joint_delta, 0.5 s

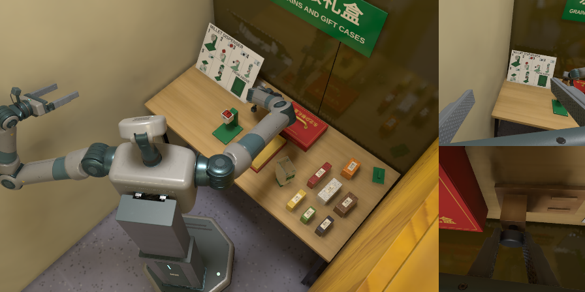R joints 78 36 -117 71 34 -62 114, 800 -459 83, 53 -53 -67, 71 71 0, 36. L joints -18 66 91 135 -62 86 25, 335 437 623, 81 -45 -37, -39 -89 24, 128. Torso joints 850. Base. Camera -546 -375 1848, 49 10 -87, 13 -99 -4

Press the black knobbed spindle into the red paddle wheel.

R532519503540514475485489 L500498500501500500499500 T501 B500500500
